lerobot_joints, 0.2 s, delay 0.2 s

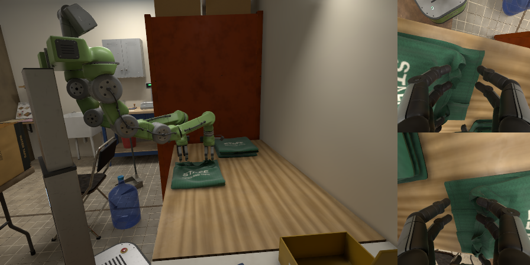R joints 5 19 37 46 153 113 -86, 643 -204 71, 17 17 -97, -69 -68 -24, 48, tips 18 -32 147, 18 32 146, -18 32 147, -18 -32 147. L joints -38 17 43 39 37 -125 -38, 512 -97 71, 7 10 -99, 46 88 12, 48, tips 19 32 147, 18 -32 147, -18 -32 146, -18 32 147. Torso joints 728. Base. Camera -188 -1091 533, 63 74 -25, 75 -65 -5
{"right_j1.pos": 5.3, "right_j2.pos": 19.1, "right_j3.pos": 36.6, "right_j4.pos": 45.9, "right_j5.pos": 153.5, "right_j6.pos": 113.1, "right_j7.pos": -85.7, "right_grip.pos": 38, "right_thumb_x.pos": 18.4, "right_thumb_y.pos": -32.1, "right_thumb_z.pos": 146.8, "right_index_x.pos": 18.4, "right_index_y.pos": 32.0, "right_index_z.pos": 146.4, "right_middle_x.pos": -18.4, "right_middle_y.pos": 32.4, "right_middle_z.pos": 146.6, "right_ring_x.pos": -18.4, "right_ring_y.pos": -32.5, "right_ring_z.pos": 146.6, "left_j1.pos": -37.6, "left_j2.pos": 17.5, "left_j3.pos": 43.3, "left_j4.pos": 39.4, "left_j5.pos": 37.0, "left_j6.pos": -125.3, "left_j7.pos": -37.5, "left_grip.pos": 38, "left_thumb_x.pos": 18.5, "left_thumb_y.pos": 31.9, "left_thumb_z.pos": 146.8, "left_index_x.pos": 18.4, "left_index_y.pos": -31.8, "left_index_z.pos": 146.6, "left_middle_x.pos": -18.4, "left_middle_y.pos": -31.6, "left_middle_z.pos": 146.5, "left_ring_x.pos": -18.4, "left_ring_y.pos": 31.6, "left_ring_z.pos": 146.8, "t1.pos": 728.2, "forward.pos": 0.0, "left.pos": 0.0, "turn_left.pos": 0.0}

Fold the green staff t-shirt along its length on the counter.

{"right_j1.pos": 6.1, "right_j2.pos": 18.6, "right_j3.pos": 38.9, "right_j4.pos": 46.2, "right_j5.pos": 153.2, "right_j6.pos": 116.2, "right_j7.pos": -90.7, "right_grip.pos": 43, "right_thumb_x.pos": 18.4, "right_thumb_y.pos": -35.5, "right_thumb_z.pos": 146.7, "right_index_x.pos": 18.4, "right_index_y.pos": 34.6, "right_index_z.pos": 146.4, "right_middle_x.pos": -18.4, "right_middle_y.pos": 34.4, "right_middle_z.pos": 146.6, "right_ring_x.pos": -18.4, "right_ring_y.pos": -34.8, "right_ring_z.pos": 146.6, "left_j1.pos": -38.3, "left_j2.pos": 16.8, "left_j3.pos": 45.8, "left_j4.pos": 39.9, "left_j5.pos": 38.2, "left_j6.pos": -128.9, "left_j7.pos": -39.9, "left_grip.pos": 42, "left_thumb_x.pos": 18.5, "left_thumb_y.pos": 34.4, "left_thumb_z.pos": 146.8, "left_index_x.pos": 18.4, "left_index_y.pos": -35.3, "left_index_z.pos": 146.6, "left_middle_x.pos": -18.4, "left_middle_y.pos": -34.4, "left_middle_z.pos": 146.4, "left_ring_x.pos": -18.4, "left_ring_y.pos": 34.3, "left_ring_z.pos": 146.8, "t1.pos": 728.2, "forward.pos": 0.0, "left.pos": 0.2, "turn_left.pos": 0.0}
